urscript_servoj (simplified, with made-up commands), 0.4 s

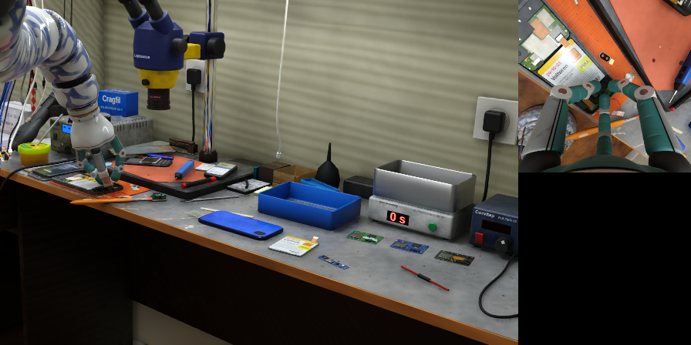R joints -5 14 -24 11 -47 -26 108, 762 237 27, 36 0 -93, 33 -94 13, 14, tips 0 -15 146, 13 7 146, -13 7 147. Torso joints 647. Camera -136 -843 421, 77 59 -26, 61 -79 4
servoj([-0.0861, 0.2412, -0.4147, 0.1904, -0.8154, -0.4581, 1.8765])
rq_move(230)
set_thumb([0.000, -0.015, 0.146])
set_index([0.013, 0.007, 0.146])
set_middle([-0.013, 0.007, 0.147])
set_torso([0.647])

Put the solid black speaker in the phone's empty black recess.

servoj([-0.0872, 0.2410, -0.4174, 0.1937, -0.8185, -0.4621, 1.8709])
rq_move(223)
set_thumb([0.000, -0.019, 0.147])
set_index([0.014, 0.008, 0.146])
set_middle([-0.014, 0.008, 0.147])
